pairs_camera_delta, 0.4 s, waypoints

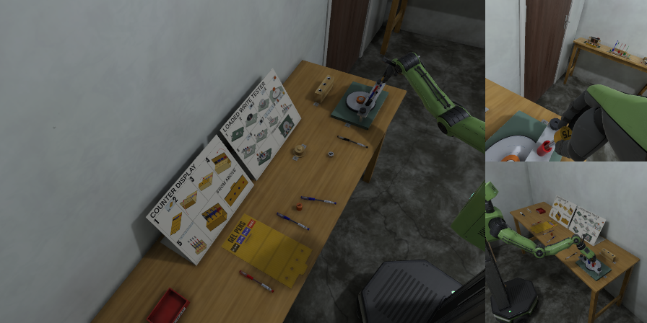R 652 -382 1586, -16 46 88, 47 -75 47, 16, tips 15 30 124, 23 60 126, 6 61 125, -11 43 56. Base. Camera 1294, -11 -59 -80

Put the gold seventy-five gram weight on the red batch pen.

position x=+0 y=+1 z=+2 rotation rx=+0.0 ry=+0.0 rz=+0.0 grip=-14 thumb thumb_x=+3 thumb_y=+15 thumb_z=-4 index index_x=-2 index_y=-10 index_z=-4 middle middle_x=+0 middle_y=-5 middle_z=-2 ring ring_x=+0 ring_y=+0 ring_z=+0 | base forward=+0 left=+0 turn_left=+0.0
